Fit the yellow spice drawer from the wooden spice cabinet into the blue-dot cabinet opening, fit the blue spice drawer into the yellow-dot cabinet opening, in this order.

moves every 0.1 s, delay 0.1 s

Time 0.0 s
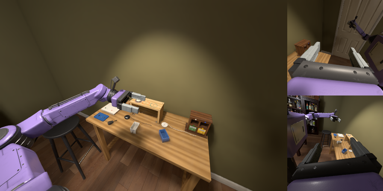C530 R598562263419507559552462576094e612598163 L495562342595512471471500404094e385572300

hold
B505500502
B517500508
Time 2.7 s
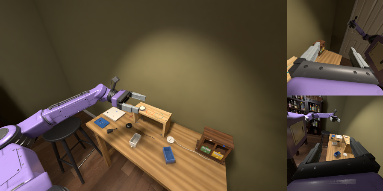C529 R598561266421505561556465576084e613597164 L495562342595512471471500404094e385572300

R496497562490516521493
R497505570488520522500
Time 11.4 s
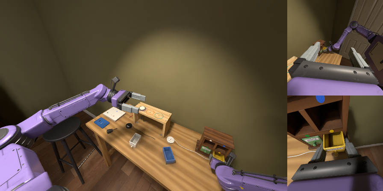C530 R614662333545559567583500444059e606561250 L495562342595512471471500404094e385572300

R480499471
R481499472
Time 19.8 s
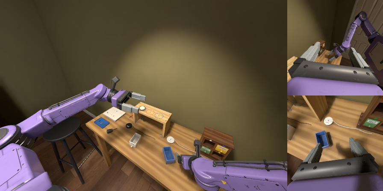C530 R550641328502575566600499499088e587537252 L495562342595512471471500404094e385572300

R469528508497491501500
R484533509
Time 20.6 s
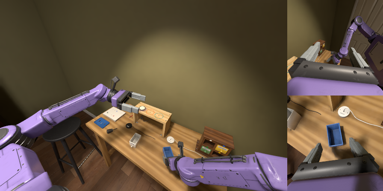C530 R540655332494577563600500510088e585549262 L495562342595512471471500404094e385572300

Re497498500
hold
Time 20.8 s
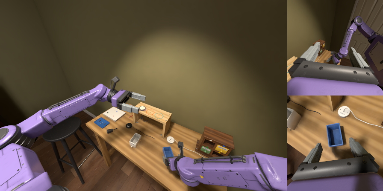C530 R540655332494577563600500510088e585549262 L495562342595512471471500404094e385572300

hold
hold
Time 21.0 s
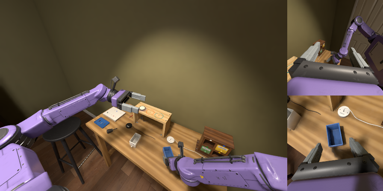C530 R540655332494577563600500510088e584548262 L495562342595512471471500404094e385572300

hold
R500505503
R499511506
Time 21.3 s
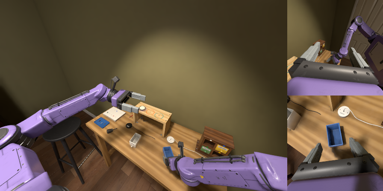C530 R540655332494577563600500510088e584548262 L495562342595512471471500404094e385572300

R498519511499500500500
R498524514
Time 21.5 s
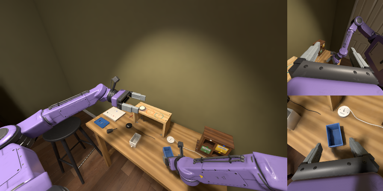C530 R540657333494577563600500510088e584551263 L495562342595512471471500404094e385572300

R498526517
R498525518
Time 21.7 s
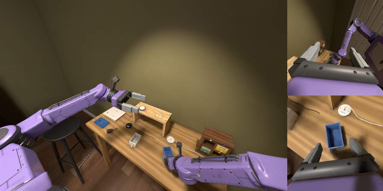C530 R539661335494578562600500510088e583555266 L495562342595512471471500404094e385572300

R498521517
R498518516
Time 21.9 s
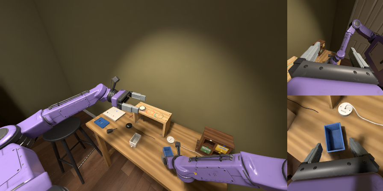C530 R539665338494578562600500510088e581558267 L495562342595512471471500404094e385572300

R499513511
R500508507
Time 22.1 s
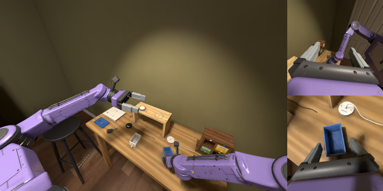C530 R539668341494578562600500510088e580561269 L495562342595512471471500404094e385572300

R500504503
hold
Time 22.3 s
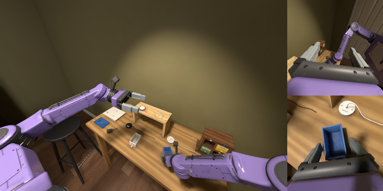C530 R539669342494578562600500509088e580562269 L495562342595512471471500404094e385572300

hold
R500500500500500500460
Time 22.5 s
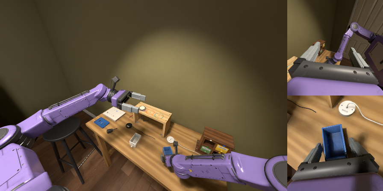C530 R539669342494578562600500510088e580562269 L495562342595512471471500404094e385572300

R500500500500500500460
R500500500500500500460
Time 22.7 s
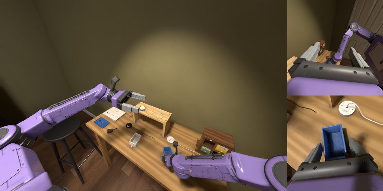C530 R539669342494578562600500510059e580562269 L495562342595512471471500404094e385572300

R500500500500500500490
R500500500500500500490
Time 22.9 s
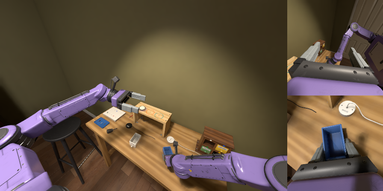C530 R539669342494578562600500510059e580562269 L495562342595512471471500404094e385572300

R500500500500500500490
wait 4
R505497495500497500500
R510494489500495500500
R518489482500492500500
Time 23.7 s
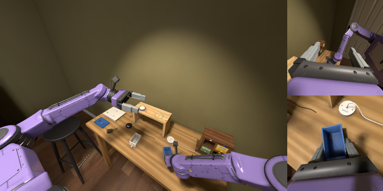C530 R539669341493578562599500511059e582562268 L495562342595512471471500404094e385572300

R523486476500490500500
R528487472500484500500
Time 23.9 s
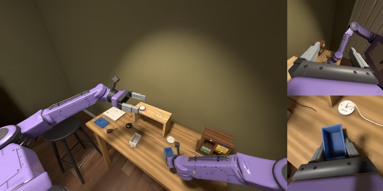C530 R542667339491578562599500515059e587559265 L495562342595512471471500404094e385572300

R530490469500479500500
R531494468500473501500
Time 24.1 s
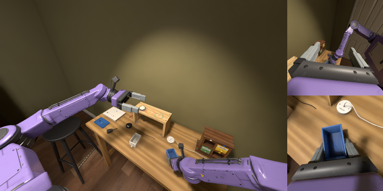C530 R546665334486578561597500523059e593558261 L495562342595512471471500404094e385572300

R531497467500469501500
R530499467500466501500
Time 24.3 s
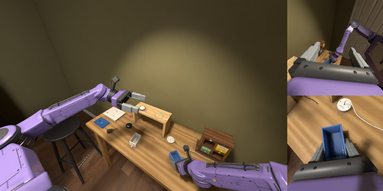C530 R551664329477578558593500537059e601557255 L495562342595512471471500404094e385572300

R530500468500466500500
R528500470500465500500
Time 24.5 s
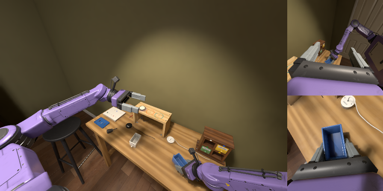C530 R556664324466578553584500554059e606557249 L495562342595512471471500404094e385572300

R527500472500465500500
R525500475500465500500e517508481
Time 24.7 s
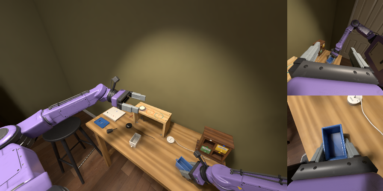C530 R559664321459578548576500565059e608558247 L495562342595512471471500404094e385572300

R523501477500466500500
R520502479499466500500
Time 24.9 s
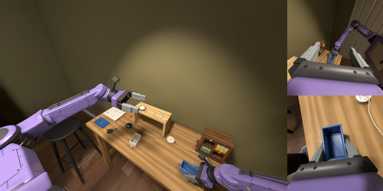C530 R563664317451578539562500578059e611558243 L495562342595512471471500404094e385572300

R518503482499466500500
R515504485500465500500
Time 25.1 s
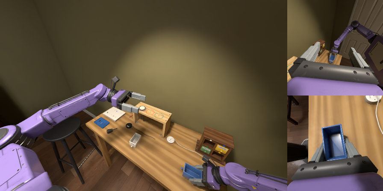C530 R567665312443578527542500591059e613561242 L495562342595512471471500404094e385572300

R512505488500465500500
R511507490500465500500
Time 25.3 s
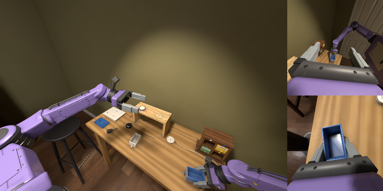C530 R570665310439578515524500597059e613564243 L495562342595512471471500404094e385572300

R510508491500468500500
R507508494500477500500
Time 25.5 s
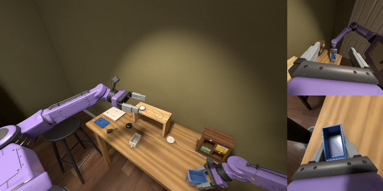C530 R571666308437578503505500600059e612567246 L495562342595512471471500404094e385572300

R504508496500487500500
R501506499
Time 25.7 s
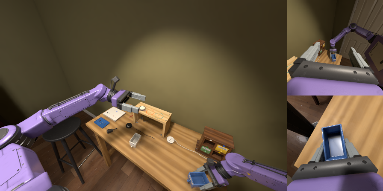C530 R572668307437578495492500600059e610569248 L495562342595512471471500404094e385572300

R500505500500498500519
hold
